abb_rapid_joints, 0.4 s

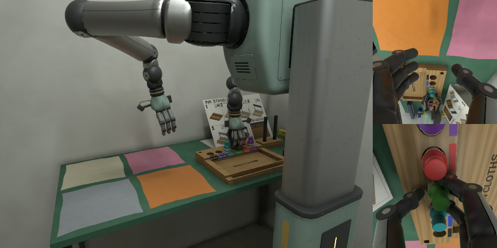R joints 82 28 -119 99 -60 -9 -20, 449 -147 66, -5 0 -100, -100 1 5, 38, tips 0 -26 144, 23 7 145, 0 30 147, -23 6 145. L joints 102 54 -118 119 -62 2 -28, 445 225 213, 0 -17 -98, 100 -2 0, 54, tips 0 37 145, 23 -35 147, 0 -35 146, -23 -35 146. Torso joints 864. Base. Camera -478 554 490, 88 -41 -26, -43 -90 -3
T_ROB_R: MoveAbsJ [82.2,28.2,-118.5,98.7,-59.8,-9.0,-20.3], vmax, fine, tool0;
T_ROB_R: g_MoveTo 38.1;
T_ROB_R: Set_thumb [0.0,-26.0,144.2];
T_ROB_R: Set_index [23.0,6.6,145.2];
T_ROB_R: Set_middle [0.0,29.8,146.8];
T_ROB_R: Set_ring [-23.0,6.2,144.8];
T_ROB_L: MoveAbsJ [102.0,53.9,-117.9,118.9,-61.9,2.2,-28.2], vmax, fine, tool0;
T_ROB_L: g_MoveTo 54.3;
T_ROB_L: Set_thumb [0.0,37.1,144.9];
T_ROB_L: Set_index [23.0,-35.3,146.6];
T_ROB_L: Set_middle [0.0,-35.0,146.4];
T_ROB_L: Set_ring [-23.0,-34.8,146.3];
Set_torso [864.4];
Set_base [0.0,0.0,0.0];

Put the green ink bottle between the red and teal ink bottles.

T_ROB_R: g_MoveTo 65.1;
T_ROB_R: Set_thumb [0.0,-41.2,145.3];
T_ROB_R: Set_index [23.0,37.8,145.7];
T_ROB_R: Set_middle [0.0,41.8,145.8];
T_ROB_R: Set_ring [-23.0,37.8,145.3];
T_ROB_L: g_MoveTo 53.6;
T_ROB_L: Set_thumb [0.0,36.7,144.9];
T_ROB_L: Set_index [23.0,-35.2,146.3];
T_ROB_L: Set_middle [0.0,-34.6,146.4];
T_ROB_L: Set_ring [-23.0,-34.7,146.4];
Set_base [-0.1,0.1,0.0];
